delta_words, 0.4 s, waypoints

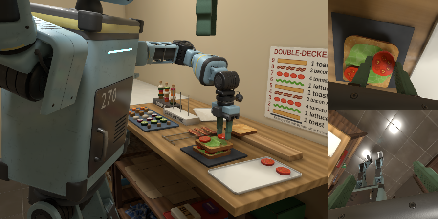R 71 -11 486, 0 100 0, -23 0 -97, 110. L 228 371 1035, 0 100 -1, 44 -1 -90, 41. Base. Camera 457, 0 25 97, 100 0 0

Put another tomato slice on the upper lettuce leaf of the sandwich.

R right 0 L right 1 down 17 near 1 tipaway 1 close 2 B500500500
